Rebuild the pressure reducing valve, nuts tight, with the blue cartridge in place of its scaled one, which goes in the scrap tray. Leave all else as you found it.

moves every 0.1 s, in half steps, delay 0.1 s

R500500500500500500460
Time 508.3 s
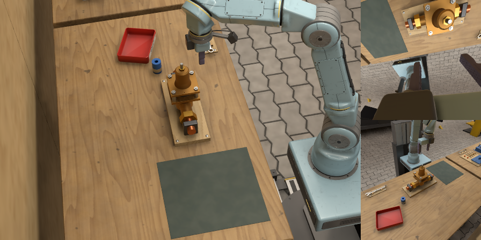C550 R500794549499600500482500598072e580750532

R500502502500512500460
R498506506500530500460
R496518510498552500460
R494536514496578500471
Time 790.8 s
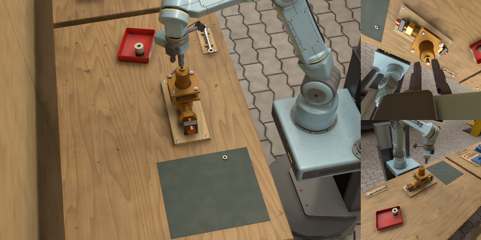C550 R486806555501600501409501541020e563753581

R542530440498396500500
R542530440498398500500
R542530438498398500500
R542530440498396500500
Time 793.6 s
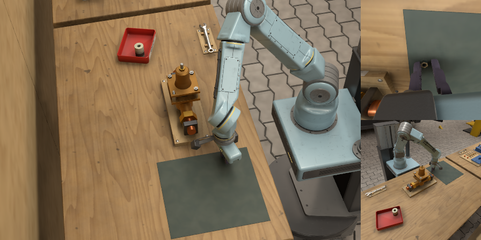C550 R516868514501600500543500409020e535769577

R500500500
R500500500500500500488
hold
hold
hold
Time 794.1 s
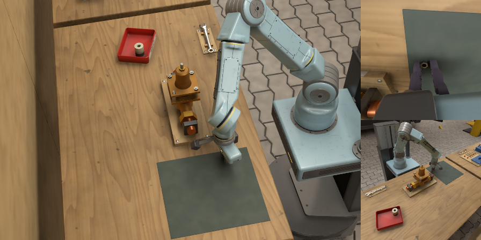C550 R516868514501600500543500409013e535769577

hold
hold
R500500500500500500490
hold
hold
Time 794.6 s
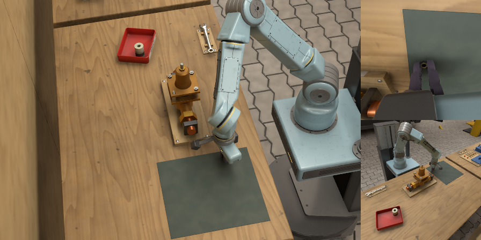C550 R516868514501600500543500409012e535769577

hold
hold
R494480506500504500500
R488458514500508500500
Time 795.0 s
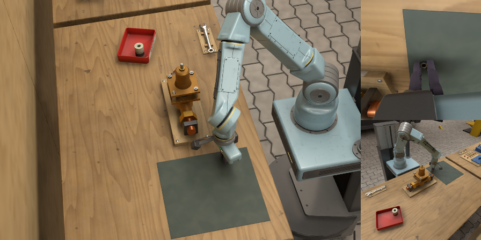C550 R516868514501600500542500409012e536768578

R472438532500518500500
R456428550502530500500
R444426564502538500500
R440430570502540500500
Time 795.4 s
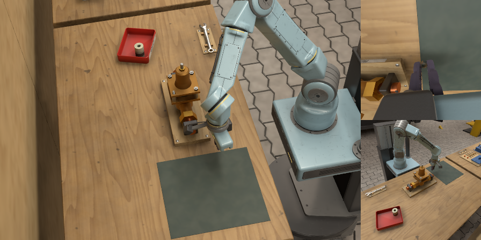C550 R508854522500600501526500403012e545762585

R436434572502542500500
R436434574502544500500
R436436574502542500500
R436438574502542500500
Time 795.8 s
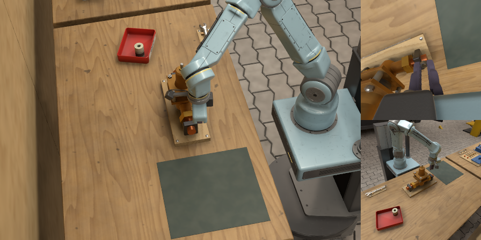C550 R494839538501600501494501400012e551760590

R436442572502542500500e498506514
R440450568502538500500e490510514
R454470554502530500500e486510508
R470492534502520500500e488508504
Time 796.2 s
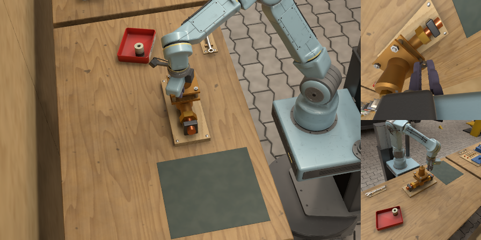C550 R481827553501600501464502407012e550761592

R486506514502510500500e490506504
R496510504
R500508500
R500506500
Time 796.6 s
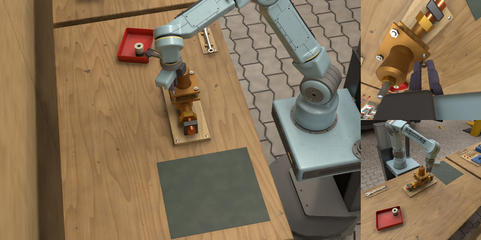C550 R478828556502600502458503409012e548762593

R500504500
hold
hold
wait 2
R500508498
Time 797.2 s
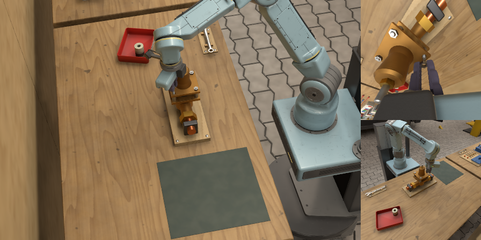C550 R478828556502600502458503409012e548762593

R500516498
R500516500
R500510500
R500508500
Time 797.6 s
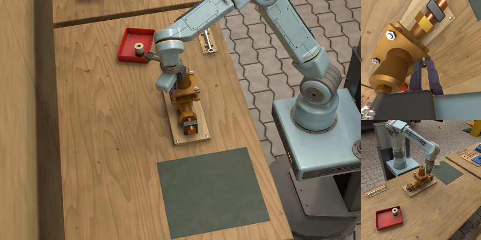C550 R478831556502600502458503409012e547763594

R500510500500506500500
R502506498500540502500
R504504498502576502500
R504504496502592502500
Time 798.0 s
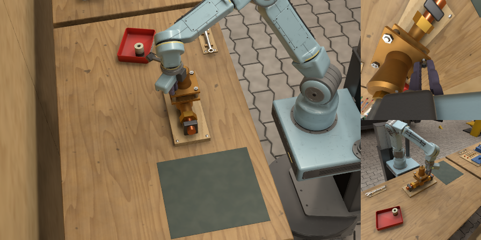C550 R478832556501600502447502415012e547763593

R502504496504594502500
R502504496502596502500
R502502496502590502500
R500498498502556502500
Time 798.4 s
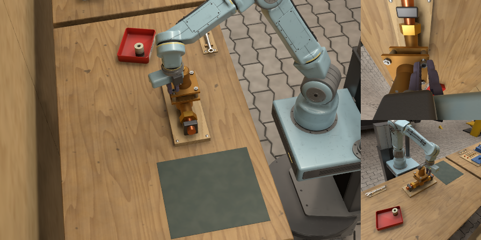C550 R479832555501600502405501470012e550760588

R500496500500520500500
R500494500500504500500
hold
hold
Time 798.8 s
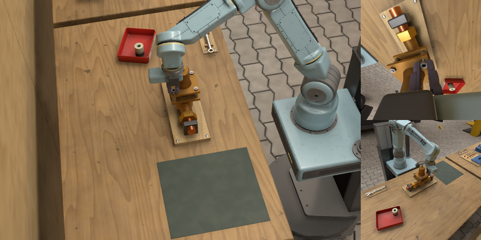C550 R479832555501600502400501494012e550759586

R502496500500500500510
R504496502500494500506
R504498504500466500500e500502514
R502502504500436498500
R498502506500424496500
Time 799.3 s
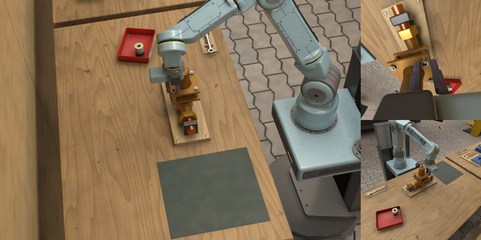C550 R479831555501600502401501483018e551759587

R498500504500422498500
R496500504498422498500
R494500504498426498497
R498500506504454494500
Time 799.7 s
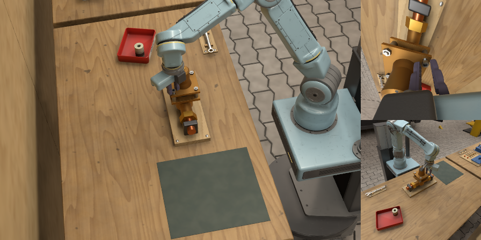C550 R479832556501600502427503431018e549761591

R502500506508486492500
R492502512508498494500
R480502518
R480502512
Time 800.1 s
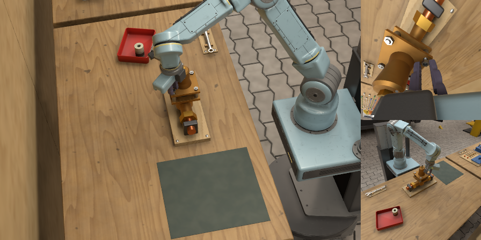C550 R477832558505600507444509418016e545764591

R490500500500502500500
R506500484
R520500476
R528500476
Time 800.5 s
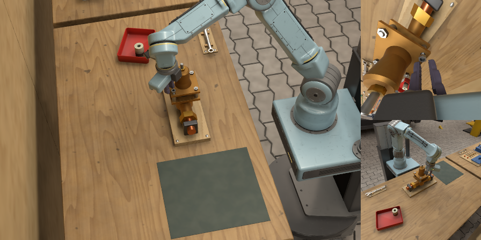C550 R476832558505600507443509418015e545763590

R530500474
R522500484
R512500502e508498508
R494500518
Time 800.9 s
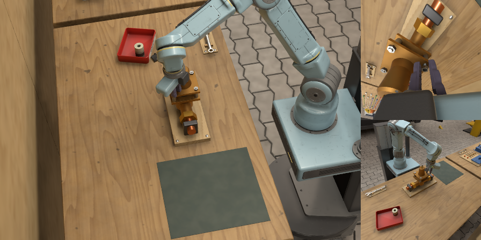C550 R481832554505600508443509418015e548761589

R478500522
R470502524
R472502524
R480500512
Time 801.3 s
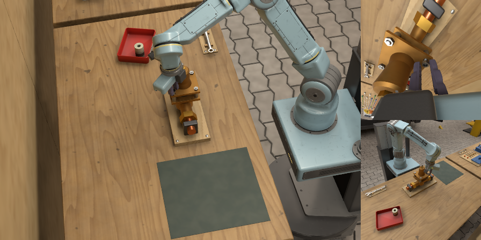C550 R477832558505600507443508418016e545764591

R490500500
R506500484
R520500478
R528500476
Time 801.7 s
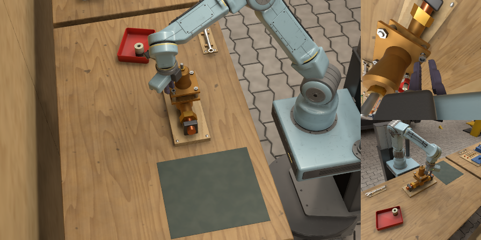C550 R476832558505600507443509418015e545764591

R530500474
R522500486
R510500502
R492500516
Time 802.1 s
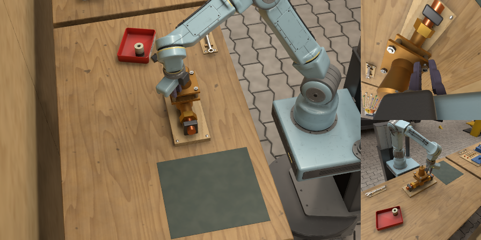C550 R481832554505600508443509418015e548762589

R480500520
R470502524
R470502524
R480500512
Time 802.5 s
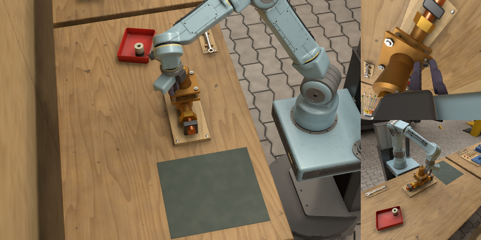C550 R477832558505600507443508418016e545764591

R492500498
R506500484
R520500478
R528500476
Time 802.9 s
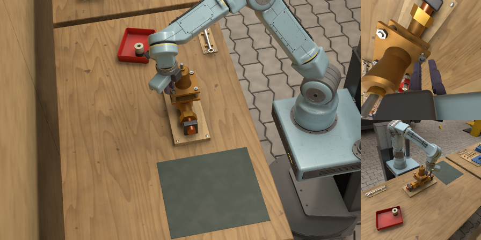C550 R476832558505600507443509418015e545764590

R530500474
R522500486
R510500502
R492500518
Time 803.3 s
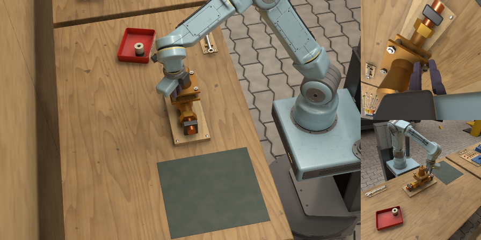C550 R482832554505600508443509418015e548761589

R480500520
R470500524
R472502524
R478502514
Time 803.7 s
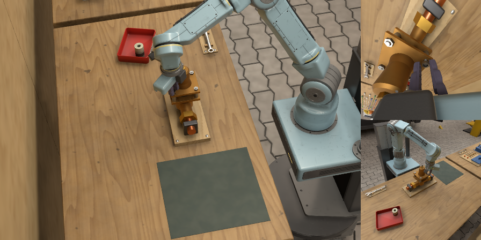C550 R477832558505600507443508418016e545764591

R490500498
R506500484
R520500478e508494498
R528500476
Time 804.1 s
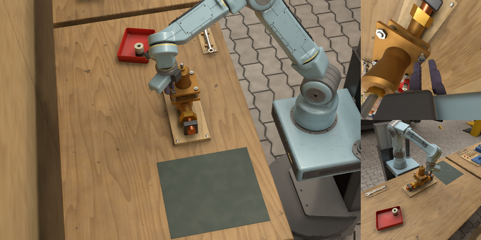C550 R476832558505600507443509418015e545764591

R528500474
R518500484
R506500498
R498500506
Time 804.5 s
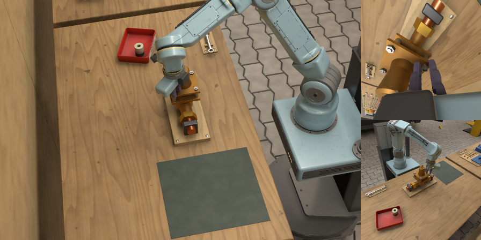C550 R481832554505600508443509418015e547762590

hold
R500500500
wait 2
R502500502
R502498506
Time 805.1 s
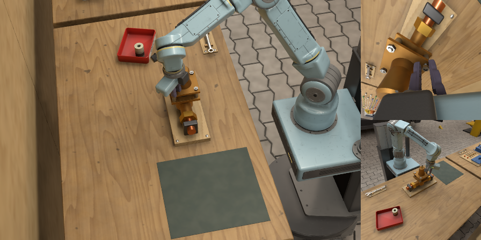C550 R481832555505600507443509418015e547762590

R494498512
R484500516
R474502522
R474502522
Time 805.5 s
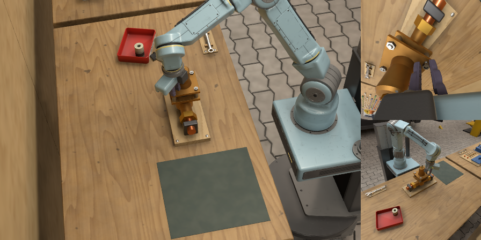C550 R479832557505600507443508418016e546763591

R480502512
R490502498
R506500484
R520498478
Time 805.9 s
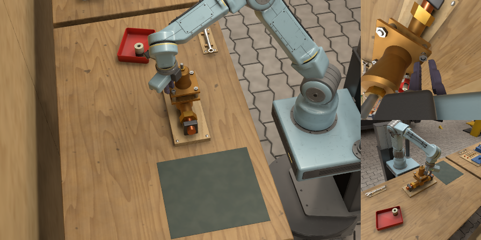C550 R475833558505600507443509418015e544765591

R528500476
R530500474
R522500484
R512500502
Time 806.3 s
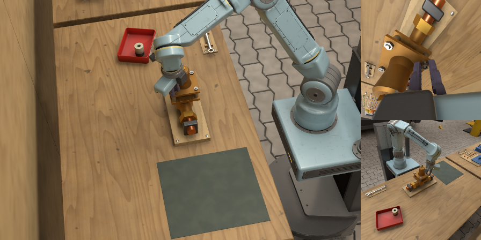C550 R481833554505600508443509418015e547762589

R494500518
R478500520
R468500524
R470502526
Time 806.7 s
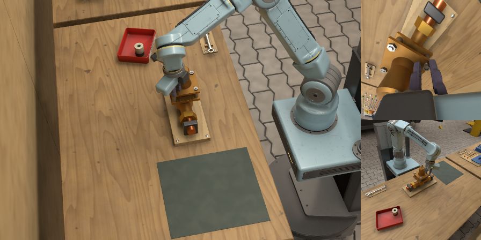C550 R479832557505600507443508418016e546763591

R482502512
R492500496
R506498482
R518500478
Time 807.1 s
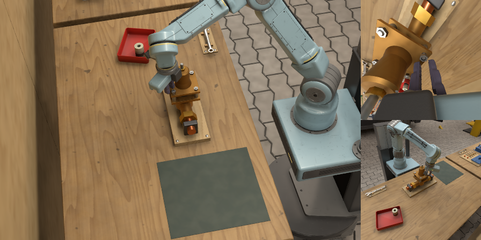C550 R475832558505600507443509418015e544764591

R528500476
R530500474
R524500484
R512500502
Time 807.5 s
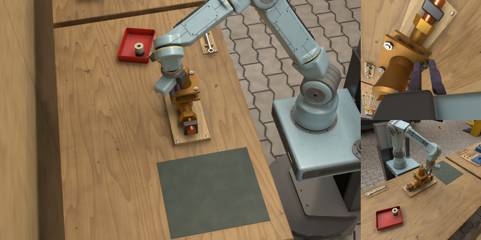C550 R480833555505600508443509418015e547762589

R492500518
R478500520
R470502524
R470502526
